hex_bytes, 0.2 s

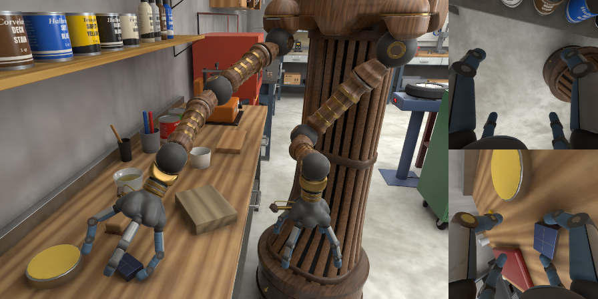R -267 534 562, -45 71 -54, 86 50 -7, 121, tips 0 -70 179, 70 0 179, 0 70 179, -70 0 179. L 256 673 772, 0 100 0, -71 0 70, 195, tips 0 110 179, 110 0 179, 0 -110 179, -110 0 179. Camera 1466, 0 40 92, 100 1 0

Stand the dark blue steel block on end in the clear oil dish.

81F8167FE8008008007EC8008608017B07FE8007FF7B180084F800800800800800800800800000800800800800800800800800800800800800
